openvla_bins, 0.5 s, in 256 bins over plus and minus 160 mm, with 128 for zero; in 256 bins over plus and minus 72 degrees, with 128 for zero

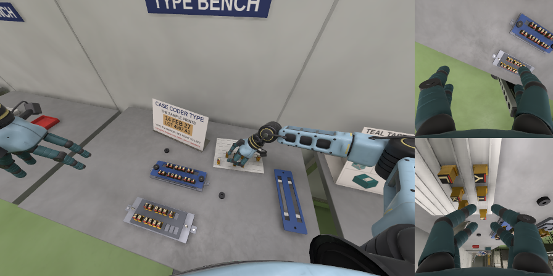R 120 94 654, -48 53 70, -16 73 -66, 23, tips 19 -20 131, 19 20 131, -19 20 131, -19 -20 131. L -390 64 352, 0 67 74, 99 -12 11, 112, tips 19 66 131, 19 -66 131, -19 -66 131, -19 66 131. Base. Camera 620, 0 -67 -74

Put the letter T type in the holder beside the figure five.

129 138 140 128 128 128 53 128 128 128 128 128 128 128 128 128 128 128 128 128 128 128 128 128 128 255 128 128 128 128 128 128 128 128 128 128 128 128 128 128 128
